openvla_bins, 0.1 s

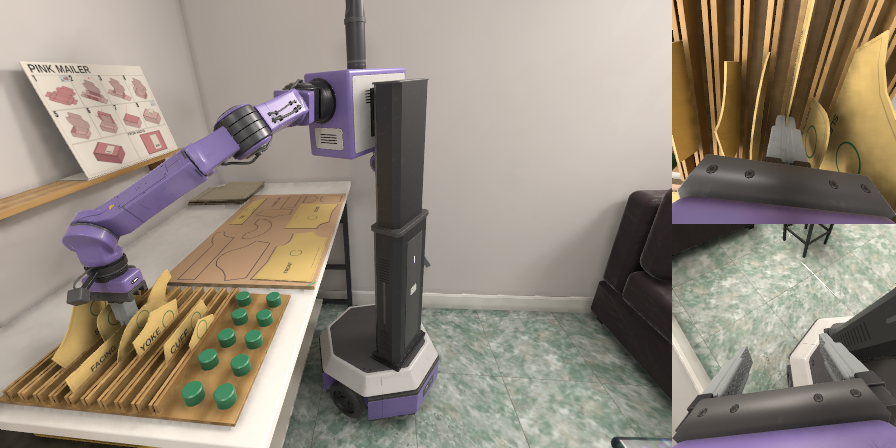R 405 202 1490, 47 87 -17, -61 18 -77, 94. L -435 209 679, 6 91 41, -99 0 16, 1. Base. Camera 1286, -7 -91 -41

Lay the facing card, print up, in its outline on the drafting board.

128 128 128 128 128 128 255 127 121 126 128 128 128 0 128 128 128
